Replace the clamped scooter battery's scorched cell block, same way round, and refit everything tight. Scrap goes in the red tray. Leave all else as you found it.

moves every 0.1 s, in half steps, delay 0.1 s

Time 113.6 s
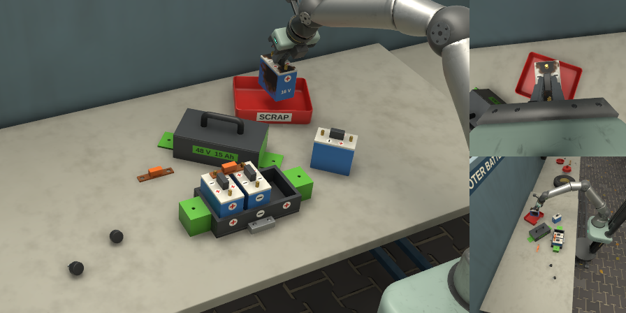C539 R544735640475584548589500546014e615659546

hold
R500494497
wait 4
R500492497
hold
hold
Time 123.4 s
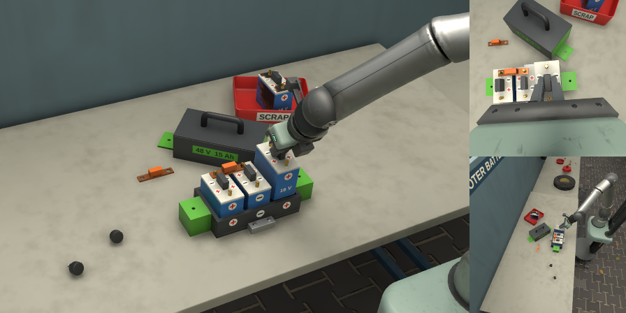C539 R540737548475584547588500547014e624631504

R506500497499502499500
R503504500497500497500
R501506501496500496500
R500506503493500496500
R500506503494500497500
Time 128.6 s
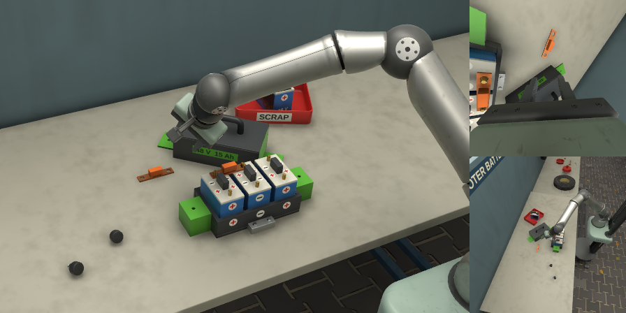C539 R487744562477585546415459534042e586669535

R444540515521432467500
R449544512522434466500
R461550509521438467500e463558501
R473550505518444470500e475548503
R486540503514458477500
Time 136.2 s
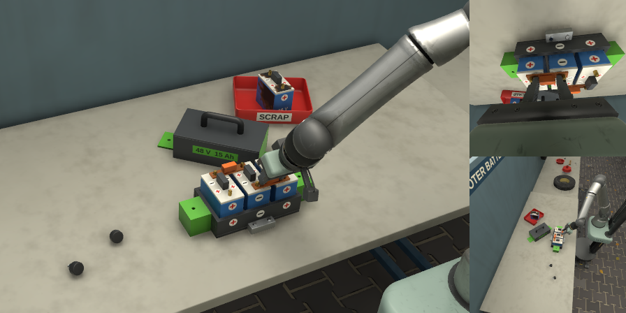C539 R536745538475584548411500454035e620638520

R497462506494514506500
R490464519492528511500
R479472536489544520500
R473478551486558526500
R467486560485564527500
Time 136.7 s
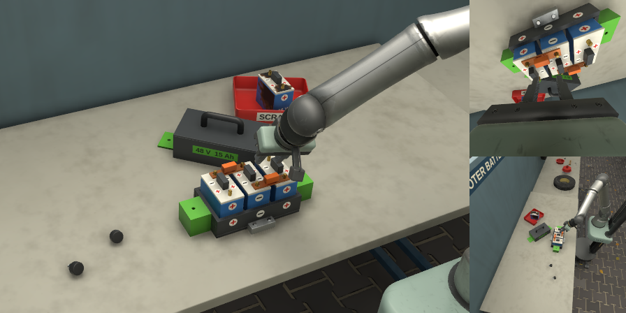C539 R532737545479585548402483486035e621638519

R466490561486566529503e471524533
R464494563488568530500e468528533
R466496564491568530500e467528529
R466498561491566530500
R464498563491566530504
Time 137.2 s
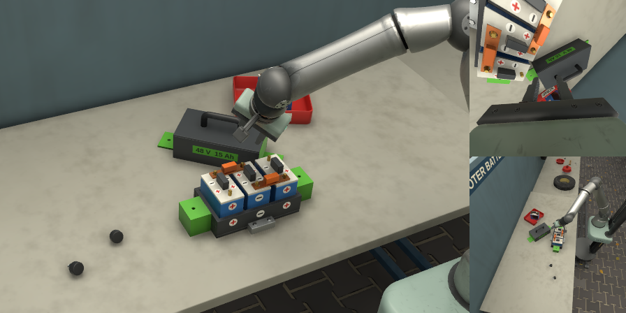C539 R523735562486586549423460549038e612645528

R464500563492566531500
R464502563493566530500
R466504561493566530500
R466508561495566531500
R470514557498562528500e459544519
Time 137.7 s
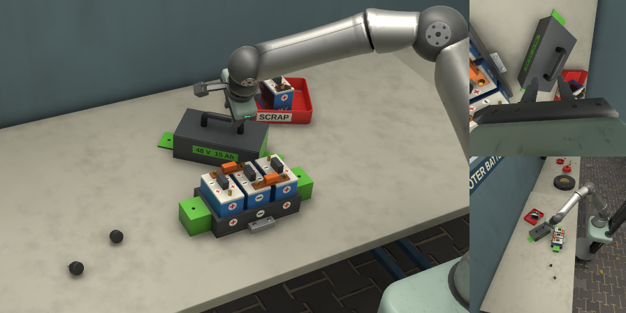C539 R513736580493587549482450585039e601655533

R473520549499556524500e464542518
R482522533500542520500e472530509
R492518514500526514500
R497512506500512506500
R499508501
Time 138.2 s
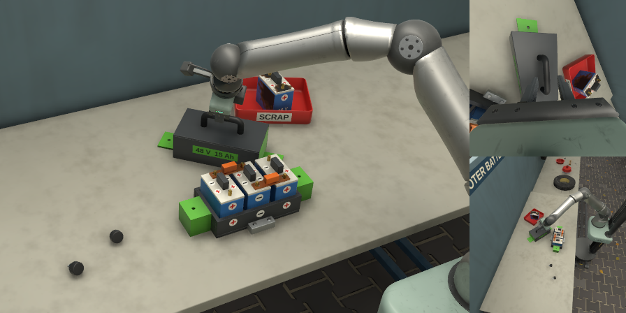C539 R509741588497586550519451585039e594662536

R499504499500500500500
hold
hold
R503516506
R504532513500502500500
R506536517
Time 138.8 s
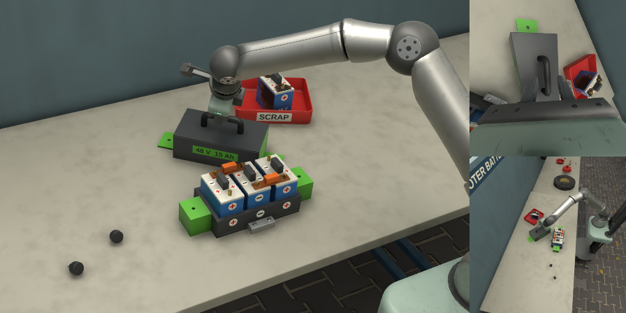C539 R509744589497586550520451585039e593664537

R505530515
R503522511
R500514508
R501506504
R501502501
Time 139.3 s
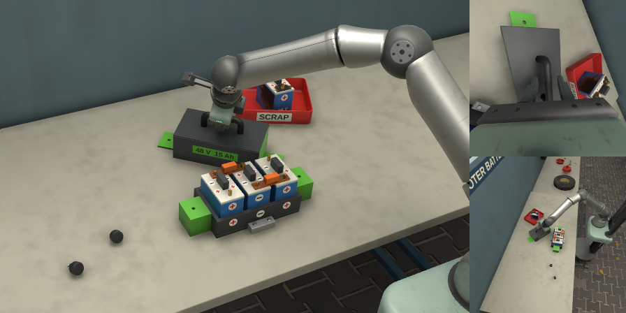C539 R510750592498586550520451585039e592666539

hold
hold
R500500500500500500461
hold
hold
hold
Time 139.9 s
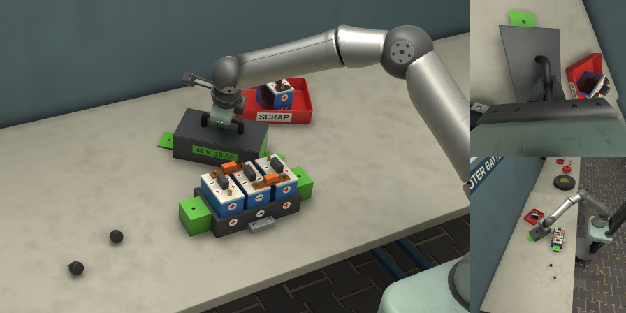C539 R510750592498586550520451585015e592666539

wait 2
R500482500500498500500
R500464497500494500500
R501438490497486500500
R503422483497478500500
R507418473497476500500e545456491
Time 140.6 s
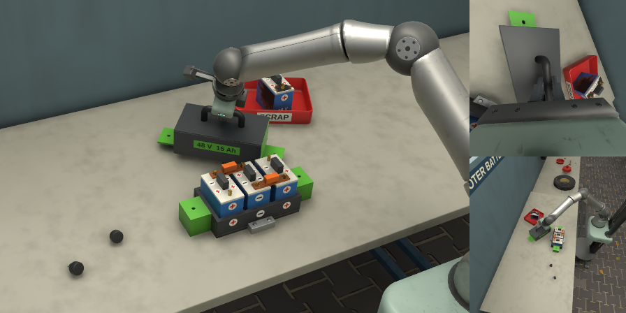C539 R510741590494587549513452587015e598660537

R511428460497476500500
R515438447499476499500
R519444432500474500500
R523452422500472500500
R527460415500472500500
